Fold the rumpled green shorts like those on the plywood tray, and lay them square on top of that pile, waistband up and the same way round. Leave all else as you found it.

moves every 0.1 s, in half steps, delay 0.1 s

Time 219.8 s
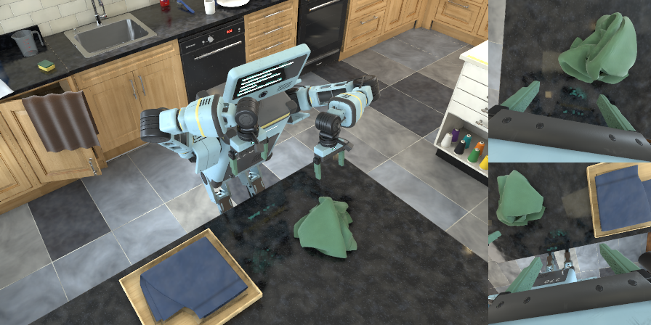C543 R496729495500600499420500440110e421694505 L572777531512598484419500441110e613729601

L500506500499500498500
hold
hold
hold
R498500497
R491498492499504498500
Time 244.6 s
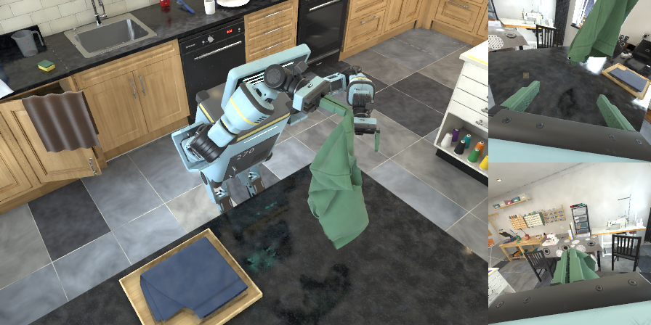C543 R559655465577509437437500422003e464705495 L601756541485534407401500516110e615756668

hold
hold
hold
hold
hold
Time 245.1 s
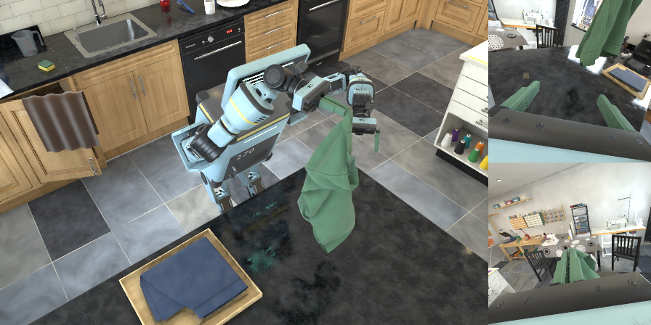C543 R559655465577509437437500422003e464705495 L601756542485534407401500516110e615756668

hold
hold
hold
hold
hold
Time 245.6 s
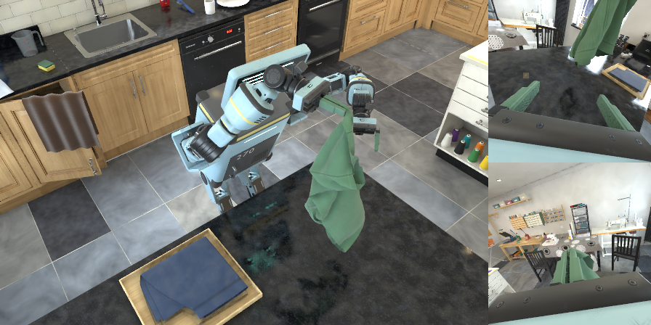C543 R559655465577509437437500422003e464705495 L601756542485535407401500516110e615756668

hold
hold
hold
hold
hold
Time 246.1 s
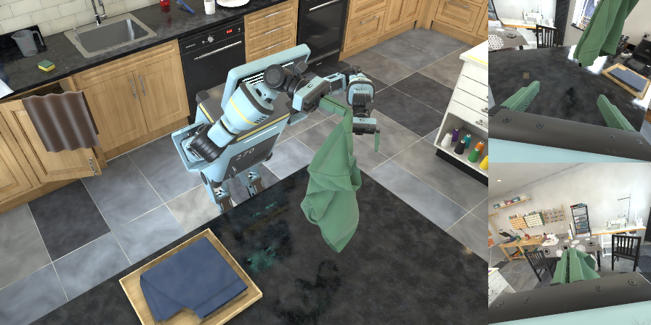C543 R559655465577509437437500422003e464705495 L601756541485535407401500516110e615756668

hold
hold
hold
hold
hold
